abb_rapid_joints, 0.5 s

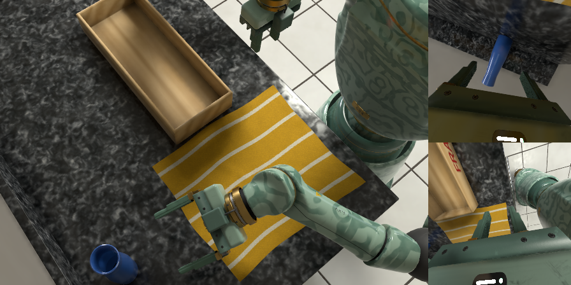R joints 129 49 -78 127 -105 129 -54, 366 -185 154, 1 0 -100, -100 -1 -1, 40. L joints 89 19 -70 86 38 -69 -91, 747 33 101, 91 -22 -34, 17 97 -17, 95. Torso joints 214. Base. Camera 768 187 873, -23 -32 -92, -81 59 0
T_ROB_R: MoveAbsJ [129.2,48.7,-78.5,126.8,-104.6,129.5,-53.6], vmax, fine, tool0;
T_ROB_R: g_MoveTo 40.0;
T_ROB_L: MoveAbsJ [89.3,19.1,-70.1,86.2,37.5,-69.1,-91.3], vmax, fine, tool0;
T_ROB_L: g_MoveTo 95.0;
Set_torso [213.8];
Set_base [0.0,0.0,0.0];

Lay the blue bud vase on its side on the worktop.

T_ROB_R: MoveAbsJ [129.2,48.7,-78.5,126.8,-104.6,129.5,-53.8], vmax, fine, tool0;
T_ROB_L: MoveAbsJ [90.5,20.0,-75.2,81.9,29.9,-54.6,-102.0], vmax, fine, tool0;
T_ROB_L: g_MoveTo 92.0;
Set_base [0.1,0.0,0.0];
